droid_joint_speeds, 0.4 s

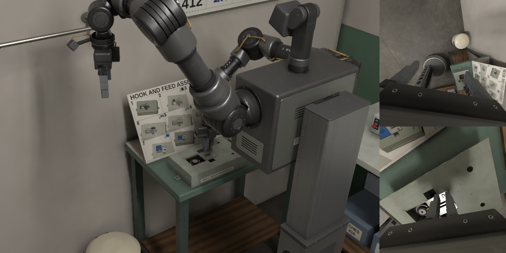R joints 93 -8 -130 89 -49 4 -156, 468 -1 66, 0 0 -100, -28 -96 0, 14. L joints 3 147 3 107 -73 55 -4, 344 495 547, 0 0 -100, 86 -51 0, 110. Torso joints 821. Base. Camera -824 1043 1169, 69 -51 -52, -58 -81 2

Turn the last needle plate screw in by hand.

[0.00, 0.00, 0.00, 0.00, 0.00, 0.00, -0.01, 0.91, 0.00, 0.00, 0.00, 0.00, 0.00, 0.00, 0.00, 0.00, 0.000, 0.000, 0.000, 0.000]
